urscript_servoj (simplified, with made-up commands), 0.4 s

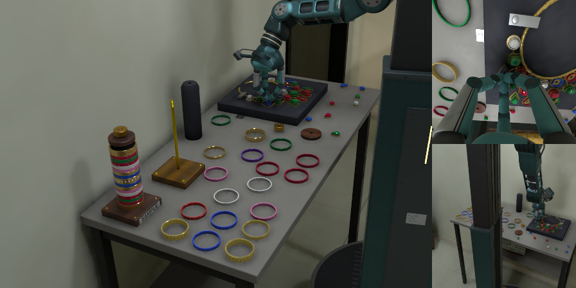R joints -76 20 59 40 -67 101, 121 430 60, 0 -1 -100, 79 -61 0, 0, tips 0 -7 152, 7 4 152, -8 5 152. Torso joints 829. Base. Camera -1338 158 739, 83 25 -49, 26 -96 -5
servoj([-1.3234, 0.3505, 1.0311, 0.6966, -1.1730, 1.7708])
rq_move(255)
set_thumb([0.000, -0.007, 0.152])
set_index([0.007, 0.004, 0.152])
set_middle([-0.008, 0.005, 0.152])
set_torso([0.829])
set_base([0.000, 0.000, 0.0000])

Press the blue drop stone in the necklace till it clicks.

servoj([-1.3272, 0.3831, 0.9291, 0.7146, -1.1164, 1.7234])
set_thumb([0.000, -0.003, 0.150])
set_index([0.000, 0.000, 0.148])
set_middle([-0.001, 0.001, 0.149])
set_base([0.000, 0.000, 0.0002])
